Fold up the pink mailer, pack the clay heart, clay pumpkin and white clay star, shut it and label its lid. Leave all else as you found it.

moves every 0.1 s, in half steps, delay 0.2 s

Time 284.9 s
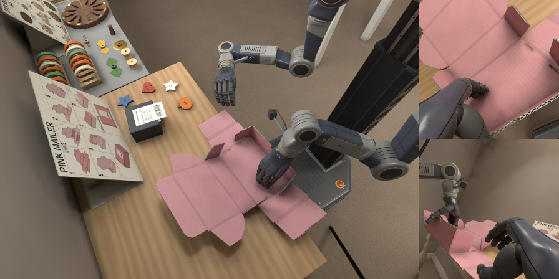C561 R511691396513559420477423440042t515518624i521576625m504575625r488576622l473578610e579678433 L544699333524596516578471555096t515509623i521395624m504393625r488393621l472396602e622676327

R487558487497492526500
R478552474497494516500
R466526462e468496517
R466488462503498503500
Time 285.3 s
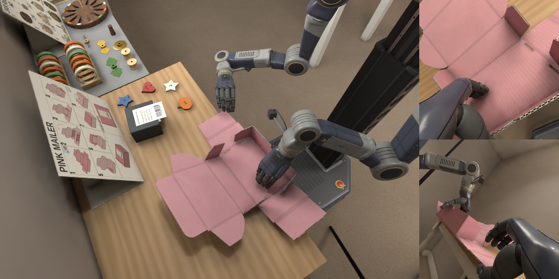C561 R510701396505557418500418443042t515518624i521576625m504575625r488576622l473578610e575678435 L544699333524596516578471555096t515508623i521395624m504394625r488393621l472396602e622676327

R481448476504496501500
R492422478506490499500
R497420466507482501500 Lt501500501
R501426454509476502500
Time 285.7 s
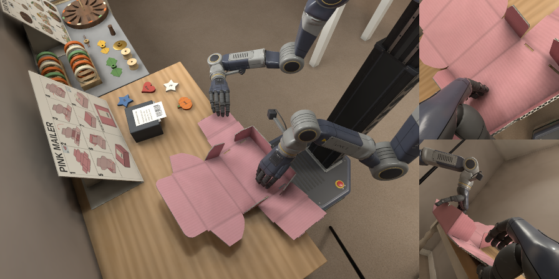C561 R505699390506558419504418442043t515518624i521576625m504575625r488576622l473578610e570677438 L544699333524596515578471555096t515508623i521395624m504394625r488393621l472396602e621676327

R511430449510470503500 Lt501500500
R522438445510468503500t500502500
R530446442509468502500t500503500 Lt500498500
R536454434507470501500
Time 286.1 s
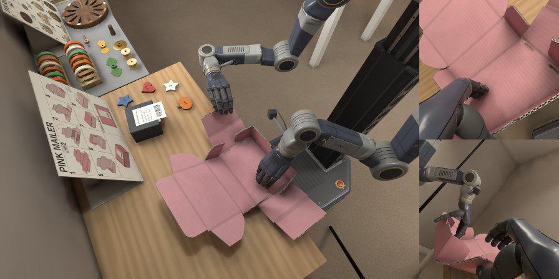C561 R506682382519564425517423439044t515516624i521576625m504575625r488576622l473578610e563676438 L544699333524596516578471555096t516510623i521395624m504393625r488393621l472396602e621676327

R544460425506472502500t500503500
R540472435506478502500
R521486465502484501500t500503500 Lm501486499
R493502505498490499500
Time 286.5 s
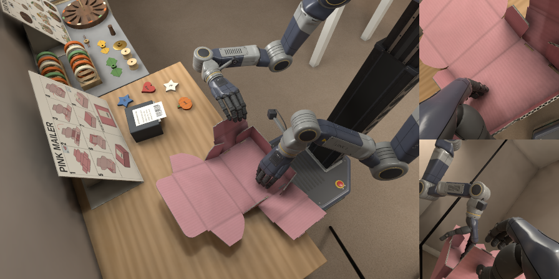C561 R515671368534569436532427439043t515518624i521576625m504575625r488576622l473578610e555673436 L544699333524596515578471555096t516509623i521395624m504394625r488393621l472396602e621676327

R465516546497494497500e475488515
R451526563495500496500e475486521
R455532551492504494500
R464528538491504495500 Lt499499500m501486498
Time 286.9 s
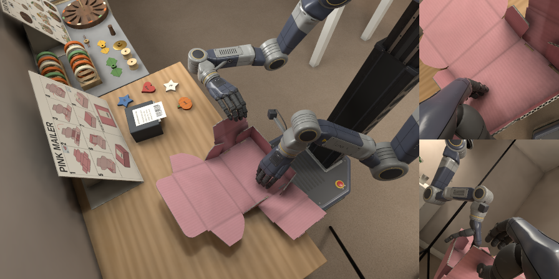C561 R513671371540568439538427443041t515520625i521576625m504575625r488576622l473578610e550671436 L544699333524596516578471555096t516509623i521395624m504394625r488393621l472396602e621676327

R461520535493506496500t499500500
R455512536498508499500t500499500
R450502536506512502500
R455488523515510507500t500499500
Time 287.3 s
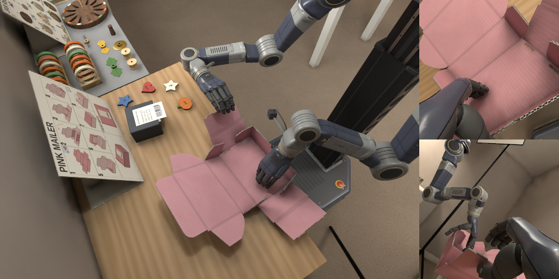C561 R506676379540563434533422446041t515520625i521576625m504575625r488576622l473578610e547669439 L544699333524596516578471555096t515508623i521395624m504394625r488393621l472396602e622676327

R475470495525502510500t500499500e476484514
R492462472530496511500e473480514
R498466462530494511500e470476509
R497478453531494510500e466474498
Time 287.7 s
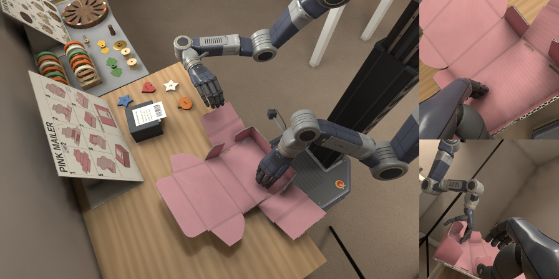C561 R497674384533571438533430437042t515519625i521576625m504575625r488576622l473578610e541666442 L544699333524596515578471556096t515508623i521395624m504394625r488393621l472396602e622676327

R493492448531494510500 Lt501500500
R488506439530492511500
R484518428530492511500
R483528419530494511500 Lm501485498
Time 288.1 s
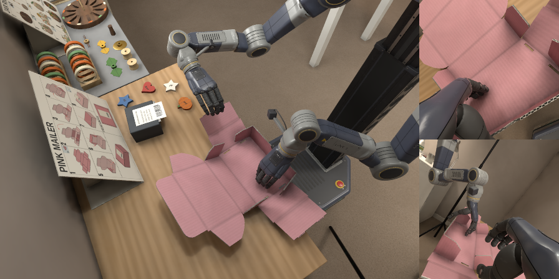C561 R496669374529588461543452423042t515518625i521576625m504575625r488576622l473578610e533660442 L544699333524596515578471555096t515508623i521395624m504394625r488393621l472396602e622676327

R485536418530494511500
R492540418530494511500 Lm501485498
R504542423530494511500
R510536441525494510500
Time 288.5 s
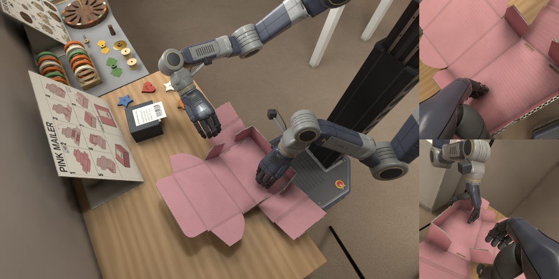C561 R493676358523596484551475418042t515518625i521576625m504575625r488576622l473578610e524651431 L544699333524596516578471555096t516509623i521395624m504394625r488393621l472396602e622676327

R507518472
R501504493
Lt499499500
hold
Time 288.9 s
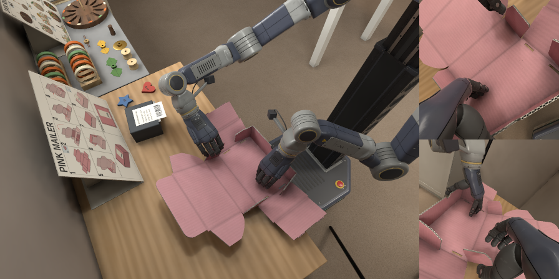C561 R494682348518598499555490417042t515518625i521576625m504575625r488576622l473578610e521646421 L544699333524596516578471555096t516509623i521395624m504394625r488393621l472396602e622676327

hold
hold
R504516501496498499500t500505500i500496500m500495500r500495500l500497500
R509530502490494500500
R512534502488494498500t500505500i500496500m500495500r500495500l500497500
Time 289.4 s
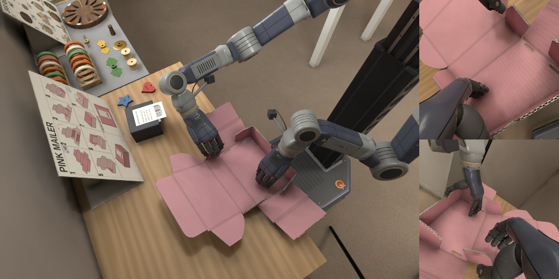C561 R494682348517598498554489417042t515518625i521576625m504575625r488576622l473578610e521646421 L544699333524596516578471555096t515508622i521395624m504394625r488393621l472396602e622676327

R510532498490496497500t500505500i500496500m500495500r500495500l500497500
R509534495497500500500t500504500i500496500m500495500r500495500l500496500
R510532490505504507500t500505500i500496500m500495500r500495500
R510520488512508510500t500505500i500496500m500495500r500495500l500496500e506510508
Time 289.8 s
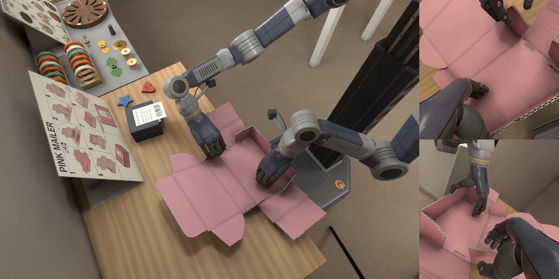C561 R496688349519598491557482420031t515524625i521571625m504569625r488570622l473574610e524650422 L544699333524596516578471555096t515508622i521395624m504394625r488393621l472396602e622676327

R509508486515512510500t500505500i500496500m500495500r500495500l500495500e502504507
R504502493509508508500t500505500i500496500m500495500r500495500
R501502496503502503500t500505500i500496500m500495500r500495500l500494500
Rt500505500i500496500m500495500r500495500l500494500
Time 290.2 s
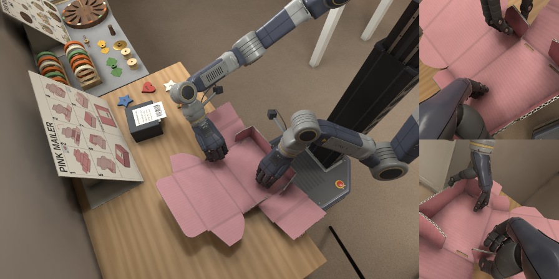C561 R498693347513599498553491416019t515530625i521565625m504563625r488563622l473569610e525652423 L544699333524596516578471555096t515508622i521395624m504394625r488393621l472396602e621676327

Rt500505500i500496500m500495500r500495500l500494500
Rt500505500i500495500m500495500r500495500l500494500
Rt500506500i500495500m500495500r500495500l500494500 Lt500500501
Rt500506500i500495500m500496500r500495500l500494499
